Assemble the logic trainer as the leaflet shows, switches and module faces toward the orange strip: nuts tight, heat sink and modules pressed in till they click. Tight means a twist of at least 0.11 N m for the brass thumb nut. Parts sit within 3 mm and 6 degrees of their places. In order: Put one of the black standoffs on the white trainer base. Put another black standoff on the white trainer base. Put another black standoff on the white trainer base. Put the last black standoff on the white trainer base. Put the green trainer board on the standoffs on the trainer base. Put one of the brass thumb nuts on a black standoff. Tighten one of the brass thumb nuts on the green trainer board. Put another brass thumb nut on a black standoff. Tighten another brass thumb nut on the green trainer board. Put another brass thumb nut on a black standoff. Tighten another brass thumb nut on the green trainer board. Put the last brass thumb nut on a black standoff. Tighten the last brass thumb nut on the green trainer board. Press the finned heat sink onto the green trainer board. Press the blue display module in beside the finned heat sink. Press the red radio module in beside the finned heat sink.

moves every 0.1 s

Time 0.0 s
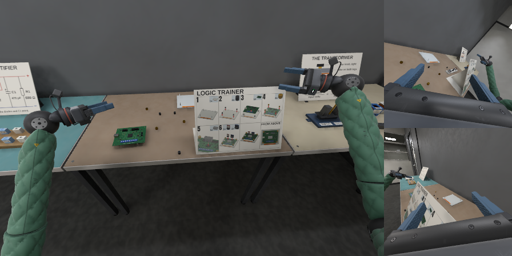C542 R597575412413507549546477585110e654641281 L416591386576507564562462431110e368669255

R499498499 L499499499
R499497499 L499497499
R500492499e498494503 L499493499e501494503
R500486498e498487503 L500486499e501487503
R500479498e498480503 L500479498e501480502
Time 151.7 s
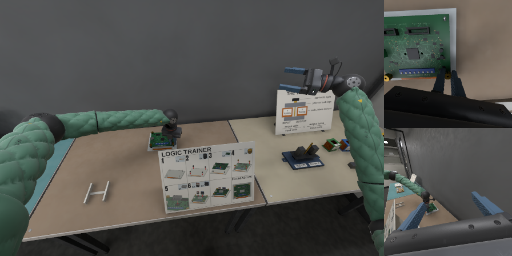C542 R597575411413507549546477585110e654641279 L470687416500600500596500472015e372591346

L500499498500558500500
L500499498500559500500
L500499498500558500500
L500499498500557500500
L499499497500559500500e507493506
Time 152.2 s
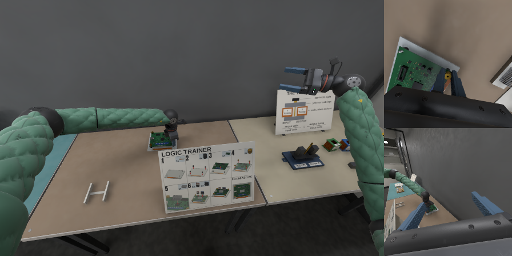C542 R597574411413507549546477585110e654641279 L471687415500600500526500403015e373587348

L499499497500559500500
L499499498500558500500
L499498498500559500500
L498498498500559500500
L498498498500558500500e507494505
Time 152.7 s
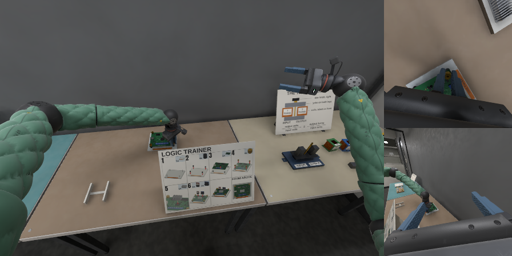C542 R597574411413507549546477585110e654641279 L471686415500600500429500429015e373582349

L498498498501557500500
L498498499501557500500
L498498499500545500500
L498498499500531500510
L498498499500516500507
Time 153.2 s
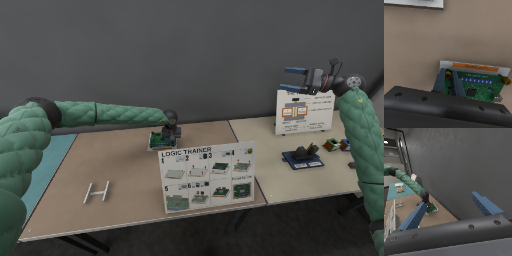C542 R597574411413507549546477585110e654641279 L470687414500600500400500507015e373579350

hold
L499499499
hold
hold
hold
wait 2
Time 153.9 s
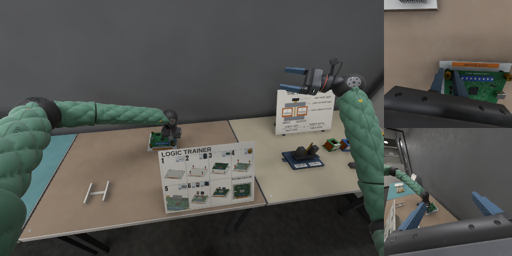C542 R597575411413507549546477585110e654641279 L470687414500600500401500511022e373579350

L499498499500480500500e506502503
L500498499500460500500
L500499500500448500500
L500499499500444500500
L500499500500442500500
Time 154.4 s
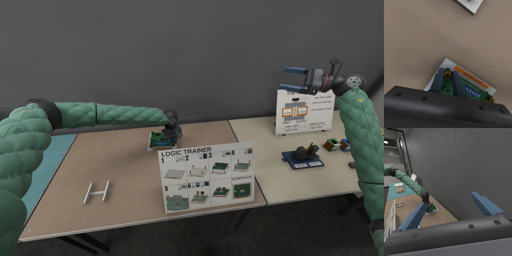C542 R597574411413507549546477585110e654641279 L470687414500600500415500448022e373581349

L500498500500441500500
L500499500500442500500e505511500
L500499500500443500500
L500498500501441499500
L500498500501442499500e505511500
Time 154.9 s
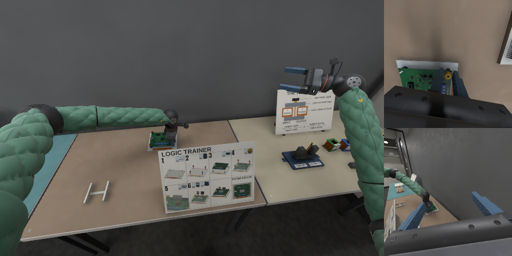C542 R597574411413507549546477585110e654641279 L471686415500600500501500400022e373585348

L498499500500442500500
L499499501500443500500
L498500500500441500500
L499499500500441500500e504511499
L498498499500441500500
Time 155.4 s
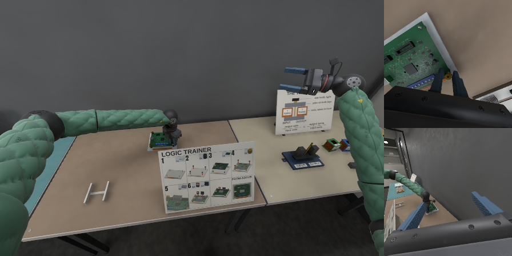C542 R597574411413507549546477585110e654641279 L471687416500600500587500450022e372590346

L498498500500442500500
L498499499500441500500
L498499499500443499500e504512498
L498498498500443500500
L498499498500443500500
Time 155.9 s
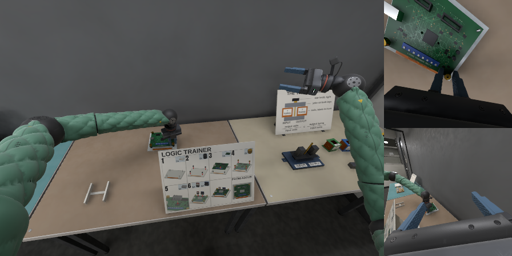C542 R597575411413507549546477585110e654641279 L470686416500600500587500549022e371595344

L499500498500443500500
L498498499500444500500
L498499498500455500500e505509500
L499499498500469500478
L499499499500484500500
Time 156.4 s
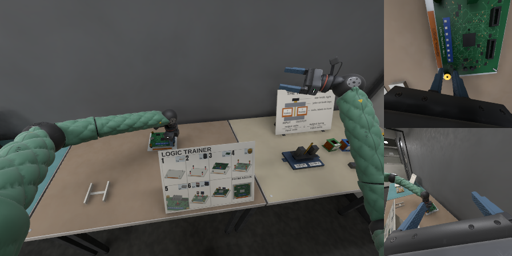C542 R597574411413507549546477585110e654641279 L470687415500600500521500598021e371599342

L499499499500498500500
L499499500500520500500
L499499500500539500500
L500499500500552500500
L500499500501555500500
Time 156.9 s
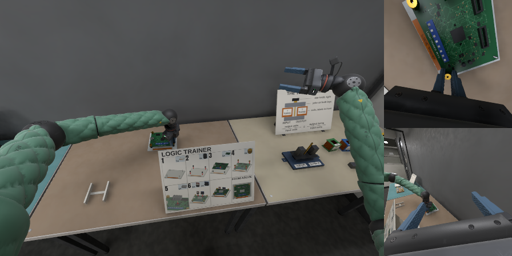C542 R597574411413507549546477585110e654641279 L470687416500600500559500581015e371597343

L500499500501557500500e507490508
L500499499500558500500
L500499499500557500500
L500498499500558500500
L500499498500558500500e508492507
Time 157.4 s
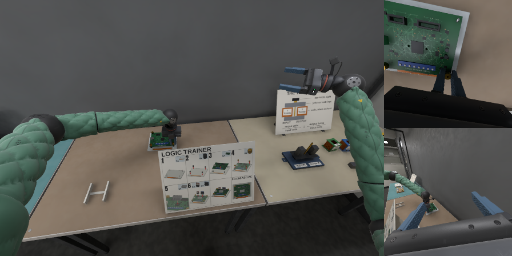C542 R597574411413507549546477585110e654641279 L470687416500600500600500492015e372592345

L500499498501558500500
L500499498501558500500
L500498498500558500500
L499498498500558500500
L499498498500558500500e508492507
